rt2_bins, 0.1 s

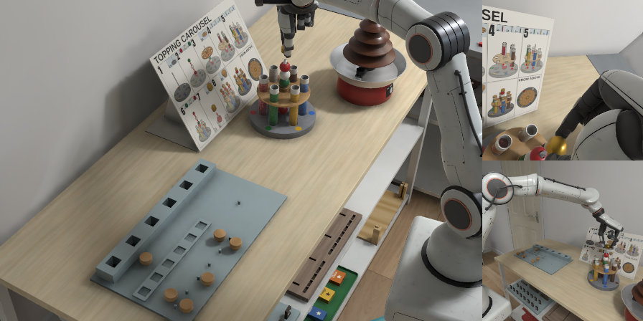R 642 -425 251, -2 1 -100, 45 -89 -1, 11, tips 21 44 177, 22 88 178, 9 64 89, -15 61 79, -31 60 72. Base. Camera 115 1178 1290, 29 -70 -66, -92 -38 0

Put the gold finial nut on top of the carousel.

0 128 128 128 128 128 128 255 128 128 128 128 128 128 128 128 128 128 128 128 128 128 128 128 128 128
